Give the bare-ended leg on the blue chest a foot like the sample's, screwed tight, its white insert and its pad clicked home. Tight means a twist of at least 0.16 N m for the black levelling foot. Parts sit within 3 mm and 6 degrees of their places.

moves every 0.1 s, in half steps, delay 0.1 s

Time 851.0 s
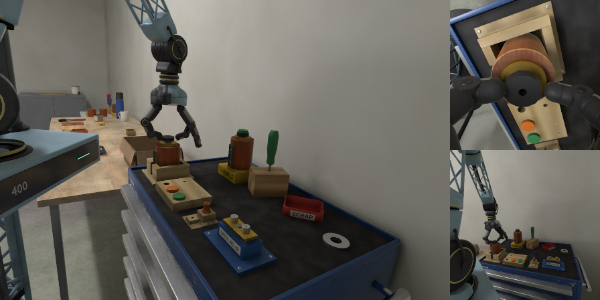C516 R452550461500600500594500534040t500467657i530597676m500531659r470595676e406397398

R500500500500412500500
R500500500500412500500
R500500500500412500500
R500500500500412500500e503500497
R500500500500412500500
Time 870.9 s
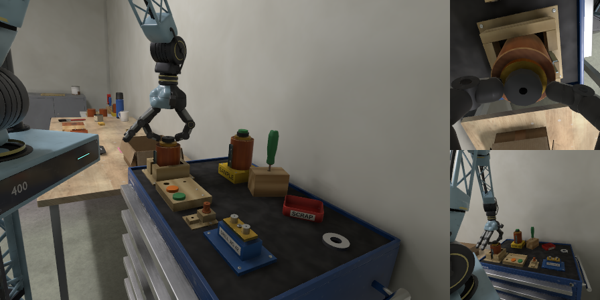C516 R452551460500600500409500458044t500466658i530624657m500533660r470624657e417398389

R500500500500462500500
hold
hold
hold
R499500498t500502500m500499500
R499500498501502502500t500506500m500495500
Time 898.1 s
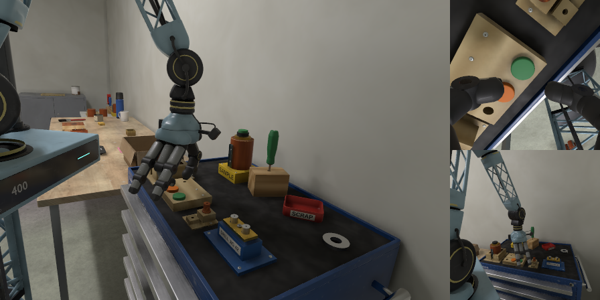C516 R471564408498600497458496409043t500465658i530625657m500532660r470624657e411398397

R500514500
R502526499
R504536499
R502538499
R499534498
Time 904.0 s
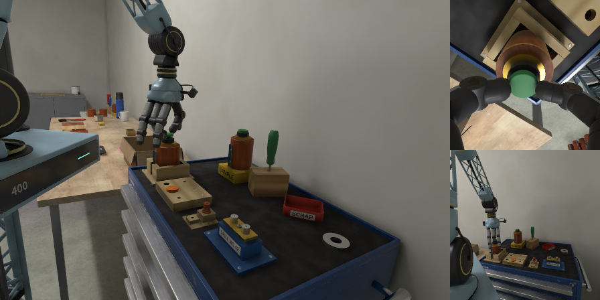C516 R452546460502600504460504408025t500473658i530594676m500521661r470595677e395395398

R500508500
R502508499
R500504500501500502500
hold
hold
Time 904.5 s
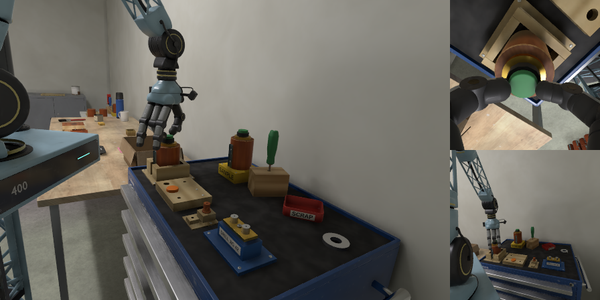C516 R452547460501600504460504408025t500473658i530594676m500521661r470595677e396395400

Rt500507497m500490495
R500500500t500502499m500496499
Rt500499500m500501500
hold
R500498500t500498500
R500496500t500498500m500502500
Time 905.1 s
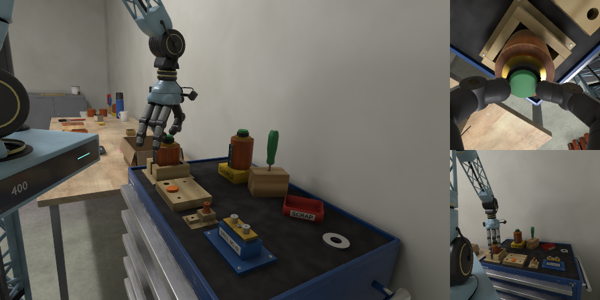C516 R452547460501600504460504408026t500472658i530594676m500522661r470595677e396395400

R501492502t500496500i500511494m500505500r500511494
R502490506498500501500i500519489m500506500r500517491
R507490512t500499500i500523486r500521487
R511494522496500500500i500519487r500518487
R513498527496500500500m500501499r500511492
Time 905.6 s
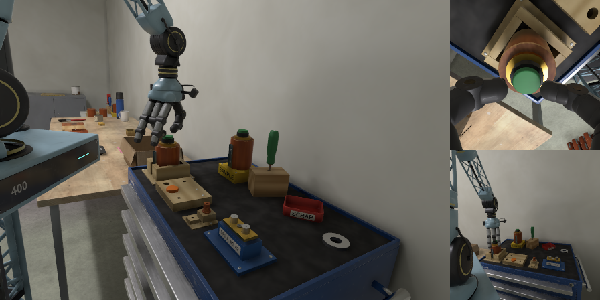C516 R453545462500600503460503408035t500469658i530614665m500528661r470613667e396395401

R513504527496500501500i500507494m500500499r500509493
R509510518496500501500i500504496
R504514505i500503498r500503497
R500518500i500502499
R499522498502500499500r500502498
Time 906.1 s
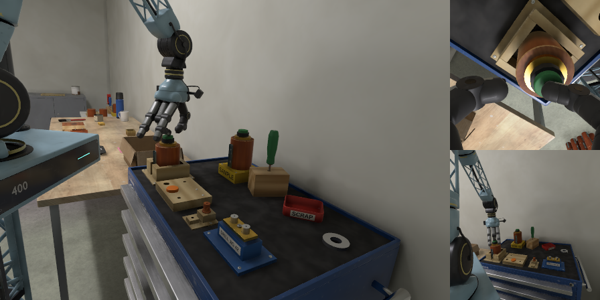C516 R455547467500600499460499408034t500470658i530625657m500527658r470623659e399397407

R500528500m500501503r500504496
R501530502m500502505
R501532504m500503508
R501532504m500503510
Rm500503512
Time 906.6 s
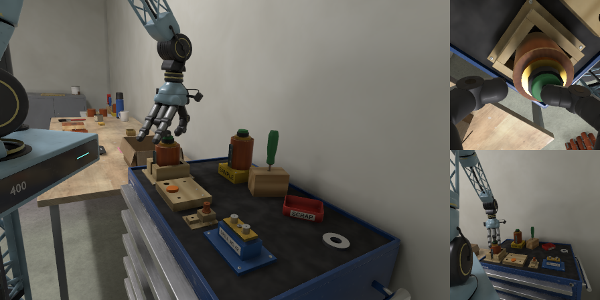C516 R455549466499600498460498408033t500470658i530625657m500526653r470622659e400398409

R501526504m500504513r500503498
R502516506m500505514r500504496
R502504506m500506515r500502498
R501494504m500507514
R501484502
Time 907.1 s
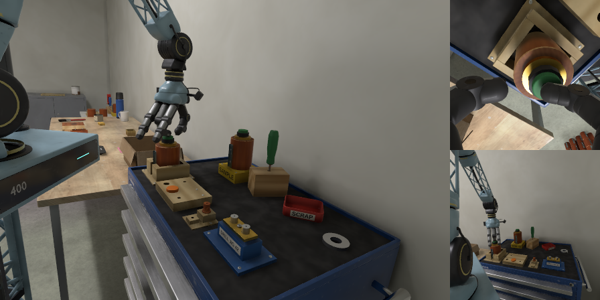C516 R455547466499600498460498408033t500470658i530625657m500527660r470625657e399397407

R500480500m500507508
R499480498
R499486498m500501498
Rm500496493
Rm500495492
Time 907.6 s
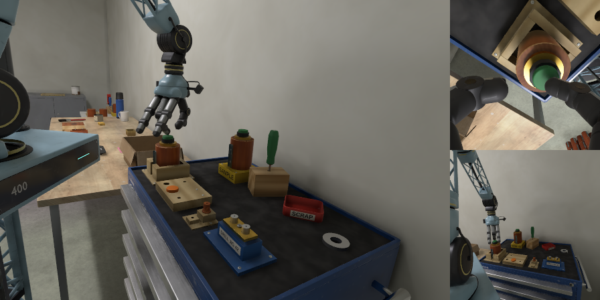C516 R455543467500600500460500408039t500470658i530625657m500532668r470625657e397396403

Rm500497494
hold
R500496500t500499500m500501499
R500482500t500496500m500505500
R500462500502498499500t500492502m500508502
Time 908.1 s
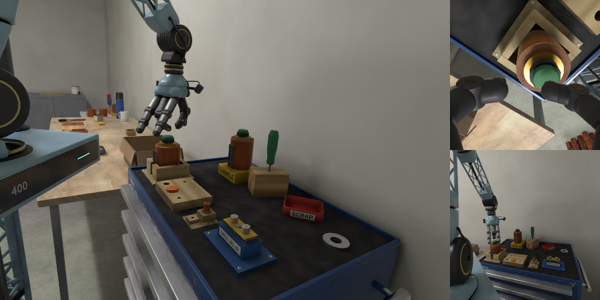C516 R455542467500600500460500408035t500470658i530625657m500528660r470625657e396396402

R499436498505492496500t500490507m500510507
R499418498506488493500t500489511m500511512
R499406498511482489500t500489515m500507513
R499404498514478486500t500489512m500511511
R499414496513476484500t500489507m500511506
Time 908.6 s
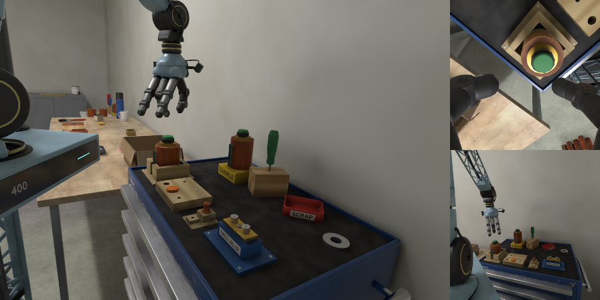C516 R455520467507599509473510404068t500453673i530625657m500544675r470625657e387392384

R499430496513478484500t500489503m500513503
R500454500510482487500t500489500m500512501
R498472501507486491500t500488499m500512500
R498488501t500488499m500511500
R500496500502498499500t500488500m500511500
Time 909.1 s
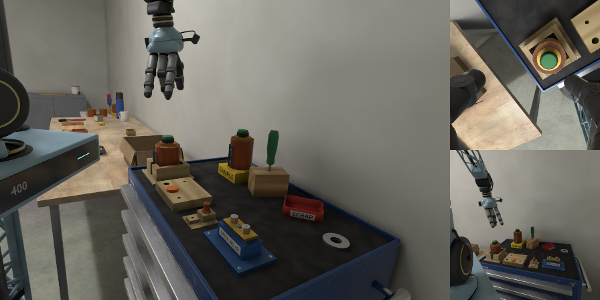C516 R455508466515597518489520403100t500438676i530625657m500561678r470625657e380391371

Rt500487500m500512500
Rt500487500m500512500
Rt500487500m500512500
Rm500511499
Rt500489500m500511499
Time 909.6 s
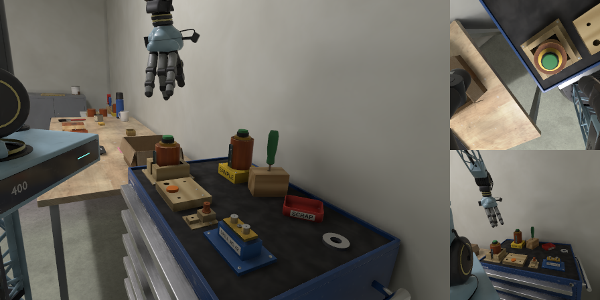C516 R455508466515597519489520403139t500418676i530625657m500581678r470625657e380391371

Rt500491500m500510499
Rt500493500
Rt500495500
Rm500500501
hold
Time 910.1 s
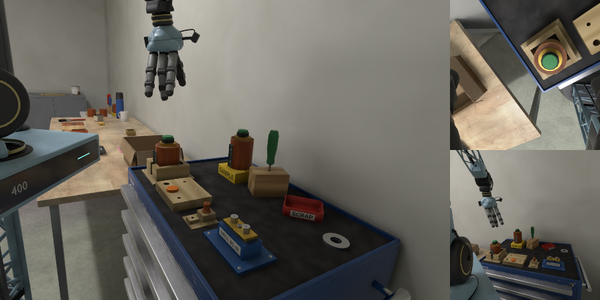C516 R455508466515597519489520403152t500408676i530625657m500591677r470625657e380391371

hold
hold
hold
hold
hold
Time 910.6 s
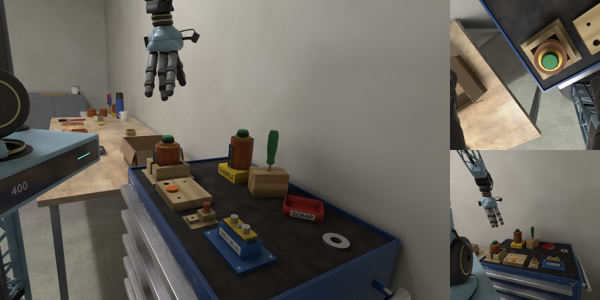C516 R455508466515597519489520403152t500407676i530625657m500591678r470625657e380391371

hold
hold
hold
hold
hold
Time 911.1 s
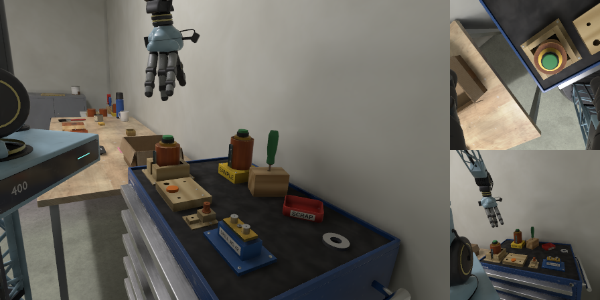C516 R455508466515597519489520403152t500407676i530625657m500591678r470625657e380391371

done
